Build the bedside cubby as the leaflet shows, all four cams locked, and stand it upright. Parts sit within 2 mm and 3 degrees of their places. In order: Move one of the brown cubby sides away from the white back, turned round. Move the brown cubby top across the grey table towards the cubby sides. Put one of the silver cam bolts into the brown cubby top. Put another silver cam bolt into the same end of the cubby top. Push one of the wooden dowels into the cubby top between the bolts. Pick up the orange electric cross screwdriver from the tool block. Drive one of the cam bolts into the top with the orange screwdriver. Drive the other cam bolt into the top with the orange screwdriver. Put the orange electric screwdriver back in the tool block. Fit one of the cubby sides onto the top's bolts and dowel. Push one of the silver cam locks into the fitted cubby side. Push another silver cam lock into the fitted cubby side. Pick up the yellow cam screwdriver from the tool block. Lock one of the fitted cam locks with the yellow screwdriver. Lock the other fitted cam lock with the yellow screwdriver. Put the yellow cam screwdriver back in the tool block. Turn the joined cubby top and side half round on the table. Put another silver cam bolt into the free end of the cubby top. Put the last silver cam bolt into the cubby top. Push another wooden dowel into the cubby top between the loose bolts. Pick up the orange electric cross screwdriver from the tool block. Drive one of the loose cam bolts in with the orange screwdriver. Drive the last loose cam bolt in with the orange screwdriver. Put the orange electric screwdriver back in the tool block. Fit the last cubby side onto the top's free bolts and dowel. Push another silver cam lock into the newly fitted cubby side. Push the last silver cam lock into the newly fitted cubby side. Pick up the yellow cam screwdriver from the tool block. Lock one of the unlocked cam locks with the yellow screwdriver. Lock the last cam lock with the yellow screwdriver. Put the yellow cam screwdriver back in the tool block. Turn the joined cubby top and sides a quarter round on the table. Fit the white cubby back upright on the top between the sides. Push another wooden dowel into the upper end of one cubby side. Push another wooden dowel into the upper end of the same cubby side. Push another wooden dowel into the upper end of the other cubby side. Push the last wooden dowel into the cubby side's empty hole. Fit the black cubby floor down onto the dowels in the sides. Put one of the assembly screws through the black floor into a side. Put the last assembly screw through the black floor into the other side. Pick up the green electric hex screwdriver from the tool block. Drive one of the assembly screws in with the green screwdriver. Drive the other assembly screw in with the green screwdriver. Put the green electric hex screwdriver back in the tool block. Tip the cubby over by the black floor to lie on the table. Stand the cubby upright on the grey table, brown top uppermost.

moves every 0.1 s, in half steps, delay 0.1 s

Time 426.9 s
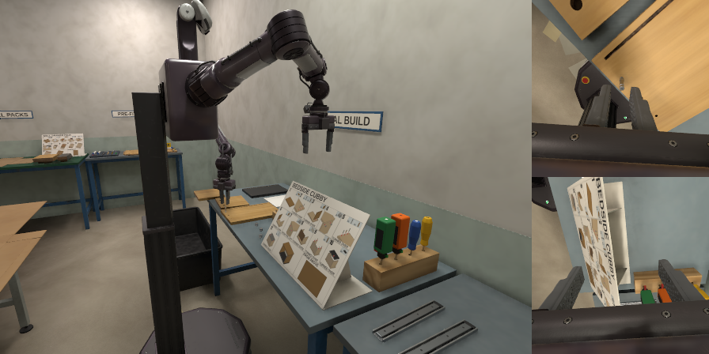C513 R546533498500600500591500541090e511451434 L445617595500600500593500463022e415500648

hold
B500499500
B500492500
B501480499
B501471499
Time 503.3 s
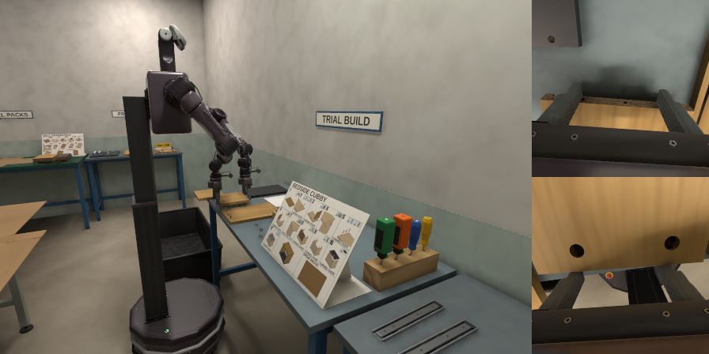C513 R426627632497600499535500407090e453535566 L470626649504600501535500406090e424506683

R530468489504474495500 L468476504498476506500
R532462485502466494500 L465470506496470505500
R534460486502464494500 L463468507495466507500
R535458488504462495500e539468490 L463466507495466507500
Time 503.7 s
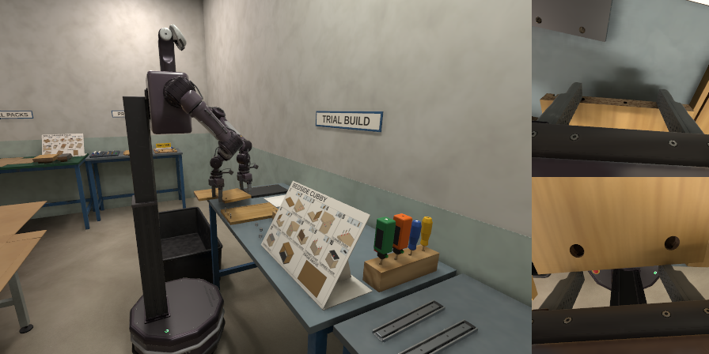C513 R429620627497600498558500418090e459531562 L468619654503600502558500418091e420504690

R536458491504462495500e539466490 L462466504496466505500
R535456493504462495500e535468488 L461466500494466504500
R536456495506464496500e536462491 L462464498494466504500
R537456500506464496500e543446500 L463464496494466504500
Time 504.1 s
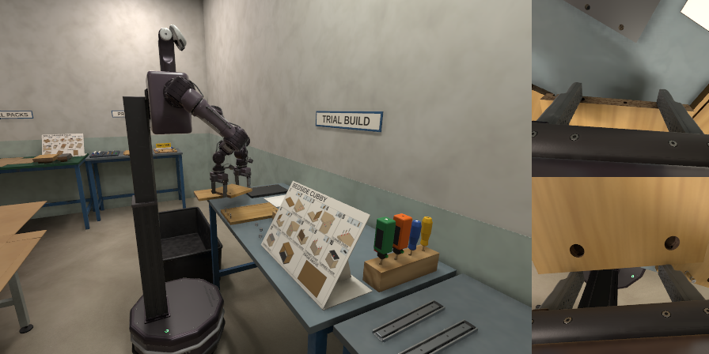C513 R433614623498600497576500436090e464527560 L464613659503600503576500435091e416502697

R536456502506462496500e546432508 L462464493494466504500
R535456503505462498500e546426510 L461464491494466504500
R535456505505462498500e539430509 L462464487494466504500
R532458506507464499500e530444501 L461466484492466503500
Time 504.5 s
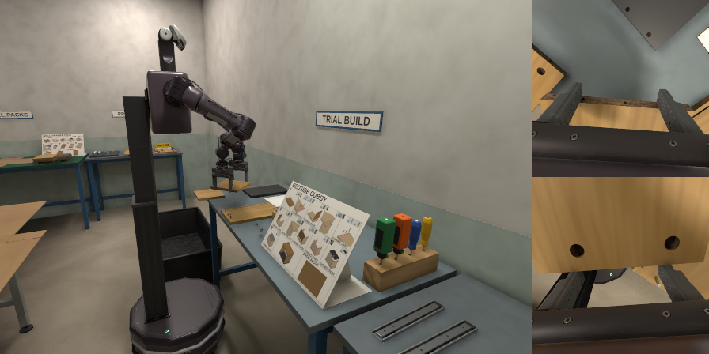C513 R439606620498600497592500460090e473515561 L458605663502600504592500460091e410499703

R527462509507464499500 L458468481493466501500
R524466510507462499500 L457470478493466501500
R520468510507462499500 L455474473493466501500
R514470512507464499500 L454476471494466500500
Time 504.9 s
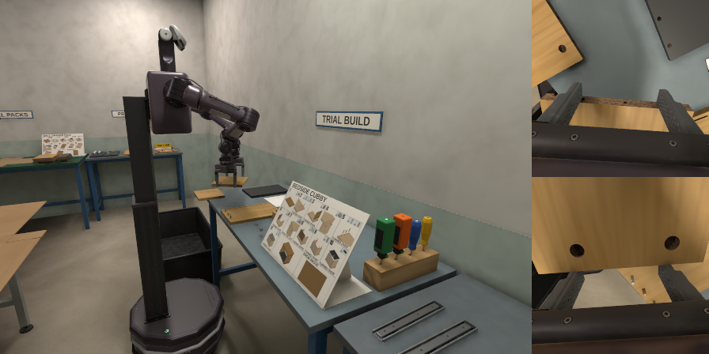C513 R444600617499600496599500488090e478506560 L450599664501600504599500487091e404498708

R510474513506464500500 L453480468494466500500
R507478514508462501500 L451482465494466500500
R502480516508462501500 L450484463494466500500e481502510
R497484514508464501500 L447486459494466498500e481502510
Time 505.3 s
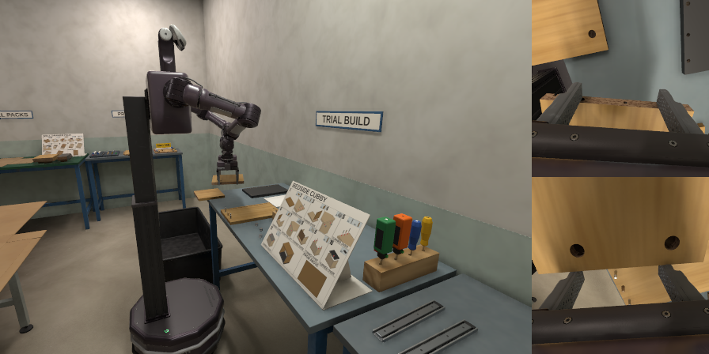C513 R447596616500600496599500516090e480501559 L440596662499600504599500516091e398498712

R491488516507462503500 L446490457493466497500e480506507
R489492517506462502500 L447494455493466497500
R486494518506462502500 L451496455494466498500
R485498520507462503500 L454498454494466498500
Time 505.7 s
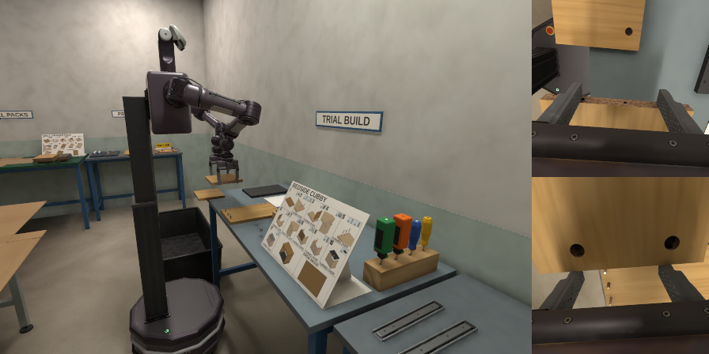C513 R447595615501600496590501543090e481499559 L427595658498600503590500543091e393500714

R487502523507462503500 L460502454495466496500
R487504523507462503500e497492518 L465506454495466496500
R486508524505462504500e498490521 L469508453495466496500
R485510526505464504500 L476510458495468496500
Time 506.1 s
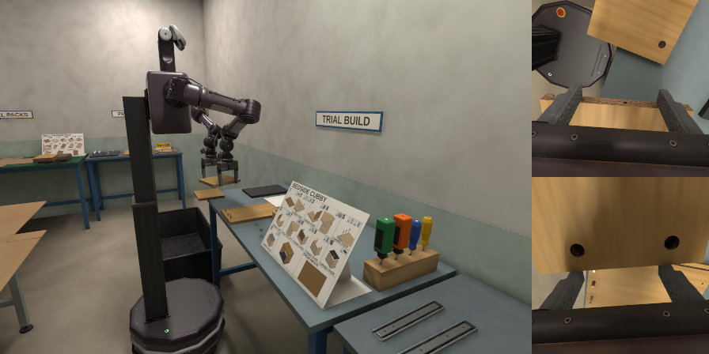C513 R448597617502600497575501567090e481497561 L416597652497600503575500567091e390504713

R485506522505478504500 L491504468496480494500
hold
hold
hold
R485504520505484504500 L504504474495486496500
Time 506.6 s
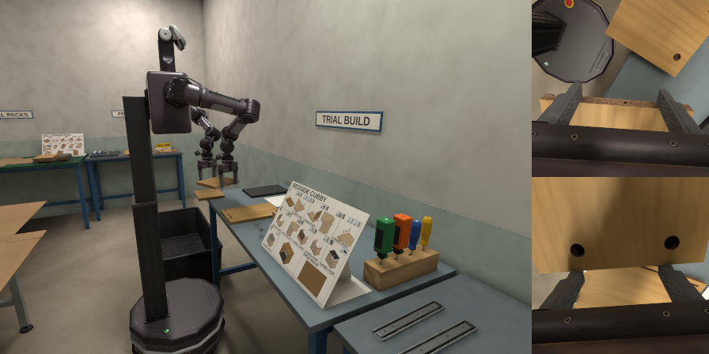C513 R448599619502600497565501576090e480496564 L412599649497600503565500576091e389507712

R489516528505468504500 L493516463496470494500
R487522532504462506500 L490522460496464494500
R487526533504462506500 L494524461498464495500
R488528534504462506500 L500526463498464495500
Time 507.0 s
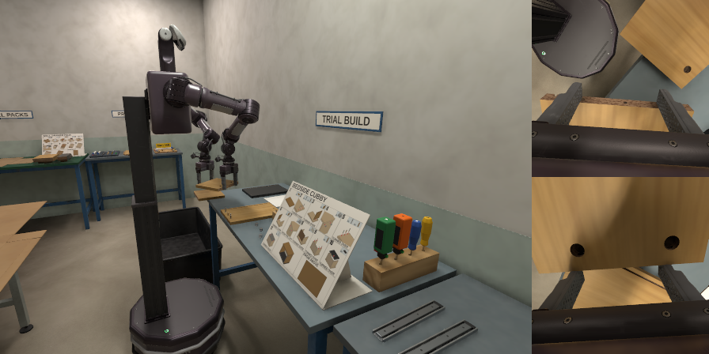C513 R449603622502600497550501587090e479497567 L409603645497600502550500587091e388511711

R487530533504462506500 L506526464498464495500
R485530531502462505500 L508528464499464493500e507524481
R484532530502462505500 L510530465499464493500
R481532531502460505500 L512530466500464494500
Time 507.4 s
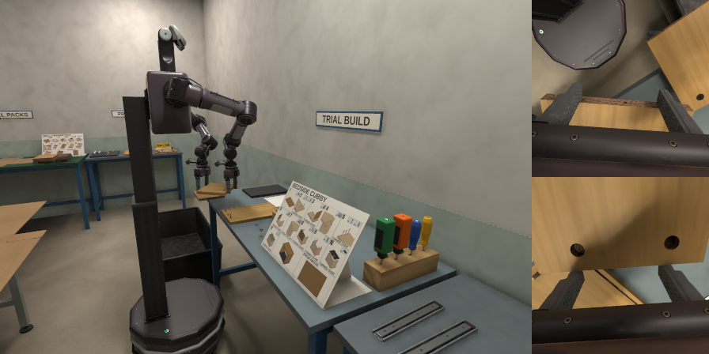C513 R451610628502600498524501597090e476499574 L405610639497600501524500597091e388518707

R479532530502460505500 L515530467500462494500
R476534527502460505500 L517530468500462496500
R474534526500460504500e472528526 L519530469500464496500
R473534524500460504500e472540517 L520530471500464494500
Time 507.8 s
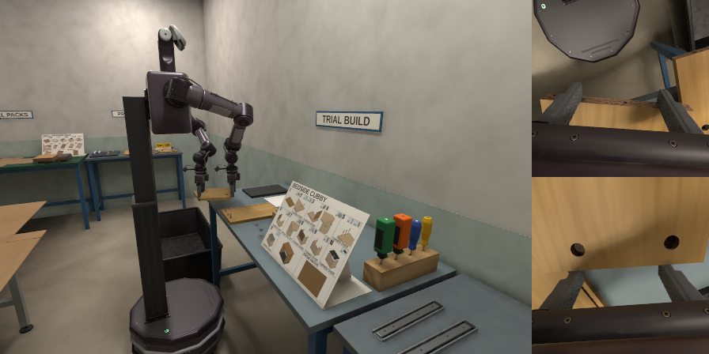C513 R452618635503600499495501600090e471501581 L405618632496600500495500600091e388525701

R472534521500460504500e470546511 L522530472500464494500
R471534519500462504500e470542511 L522530477500466494500
R471532514500466504500e471534514 L523528481502470494500
R472530506500478506500e475530509 L521526491502480494500
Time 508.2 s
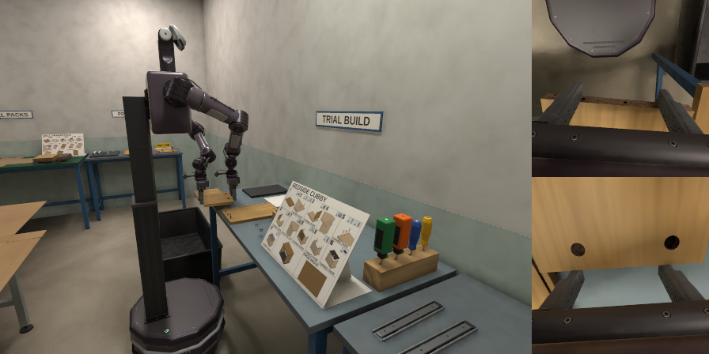C513 R450625641503600500468501595090e465510584 L405626626497600499469500595090e387531696

R478526496498488506500e480526503 L520522499
R480524492 L519520506
R481522493 L517518507
R485514494 L509512504
